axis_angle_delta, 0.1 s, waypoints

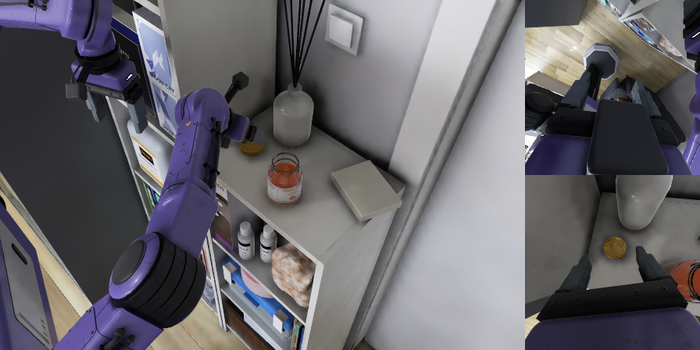R 604 167 92, 52 38 -77, 59 -81 0, 80. L 372 192 212, 0 0 -100, 64 -77 0, 78. Camera 311 -475 772, 31 57 -76, 88 -48 0

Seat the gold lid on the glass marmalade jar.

right position: 2.0 1.2 -1.0; rotation: 0.44 -0.88 -0.21 0.4
left position: 0.1 -0.1 0.0
